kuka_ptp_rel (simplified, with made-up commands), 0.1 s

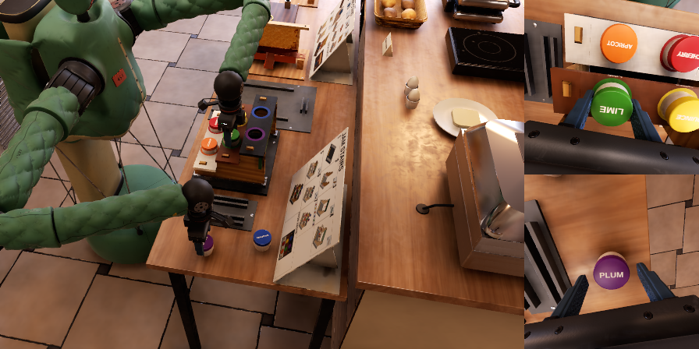R joints -38 95 36 117 92 -87 28, 593 -568 57, 0 0 -100, 4 -100 0, 75. L joints 108 8 -97 104 106 -81 -91, 601 -219 150, 0 0 -100, 8 100 0, 54. Torso joints 521. Base. Camera 863 -1237 1150, -10 65 -75, 98 17 2

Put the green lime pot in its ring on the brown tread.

R: PTP_REL {A1 -0.29, A2 0.03, A3 -0.40, A4 -0.14, A5 -0.06, A6 0.72, A7 -0.13}
L: PTP_REL {A1 -0.08, A2 0.00, A3 -0.05, A4 0.07, A5 -0.11, A6 0.06, A7 0.07}
L: GRIP(47.9)
